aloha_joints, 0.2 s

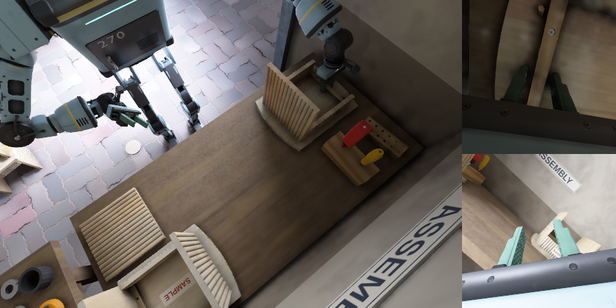R joints 52 51 -103 128 -90 -78 53, 340 -132 140, 91 35 24, 0 -58 82, 44. L joints 97 59 -98 51 98 -58 -4, 561 596 34, 18 1 -98, 8 -100 0, 36. Torso joints 434. Base. Camera 872 -17 880, -31 13 -94, 54 84 -6
[1.700, 1.029, -1.702, 0.897, 1.709, -1.004, -0.071, 0.32, 0.904, 0.889, -1.801, 2.230, -1.573, -1.356, 0.919, 0.40, 0.434, 0.000, 0.000, 0.000]

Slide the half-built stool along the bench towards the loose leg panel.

[1.700, 1.028, -1.702, 0.896, 1.710, -1.005, -0.071, 0.00, 0.904, 0.889, -1.801, 2.230, -1.573, -1.356, 0.919, 0.40, 0.434, 0.000, 0.000, 0.000]
